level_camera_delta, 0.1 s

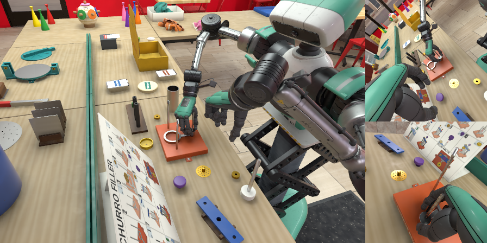R 64 638 752, 27 94 -18, -57 1 -82, 26, tips 15 26 125, 23 68 125, 6 67 125, -10 40 66, -22 39 60. L 121 373 448, 0 100 0, 33 0 -94, 45, tips 15 -17 124, 23 -77 125, 6 -77 125, -10 -40 66, -21 -39 59. Base. Camera 690, 2 62 78, 100 -4 0

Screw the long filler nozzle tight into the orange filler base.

R500500500500510500497t500501499i500498501m500501500r500500500l500500500 L500500500500500500501t500501500i500500500m500499500r500500500l500500500 B500500500
